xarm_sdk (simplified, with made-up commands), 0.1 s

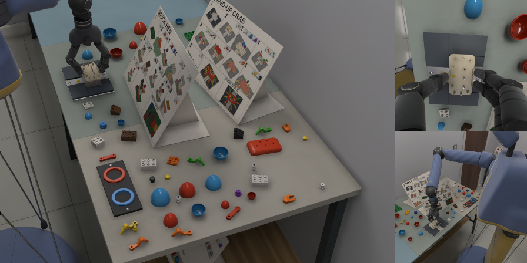R 544 72 853, 0 -1 -100, 90 -44 1, 53, tips 0 -38 176, 15 37 178, -15 37 178. Base. Camera -406 -1341 1999, 55 51 -66, 68 -73 1
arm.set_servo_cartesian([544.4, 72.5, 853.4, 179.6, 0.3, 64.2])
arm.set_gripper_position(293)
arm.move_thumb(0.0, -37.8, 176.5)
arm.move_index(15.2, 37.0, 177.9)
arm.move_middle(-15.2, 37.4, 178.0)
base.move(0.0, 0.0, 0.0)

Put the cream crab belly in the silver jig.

arm.set_servo_cartesian([542.8, 72.0, 850.9, 179.6, 0.2, 64.2])
arm.set_gripper_position(212)
arm.move_thumb(0.0, -22.1, 172.6)
arm.move_index(15.2, 24.5, 175.2)
arm.move_middle(-15.2, 25.6, 175.3)
